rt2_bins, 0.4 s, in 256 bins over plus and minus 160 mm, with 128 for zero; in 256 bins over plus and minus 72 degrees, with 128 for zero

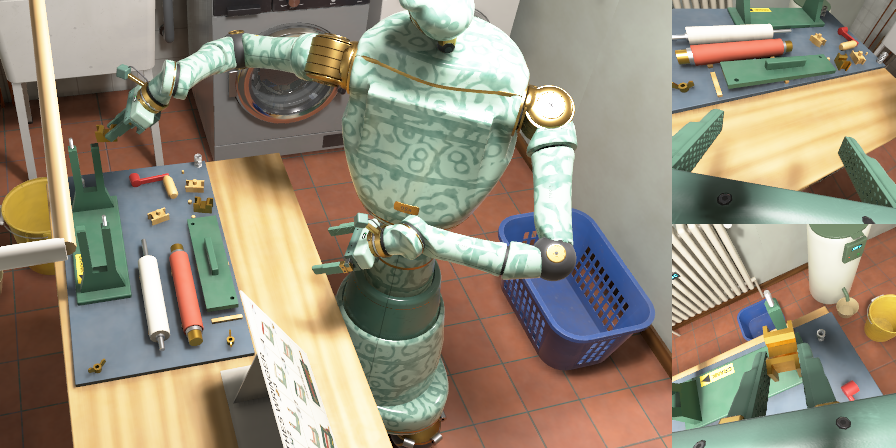R 248 -683 271, 25 -66 -71, -94 -35 -1, 27. L 330 -137 173, 0 -85 -53, -100 -1 1, 110. Base. Camera 1549 125 1532, -69 -14 -71, -29 95 9

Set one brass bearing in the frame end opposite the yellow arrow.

0 143 91 130 122 127 146 255 128 128 128 128 128 128 0 128 128 128
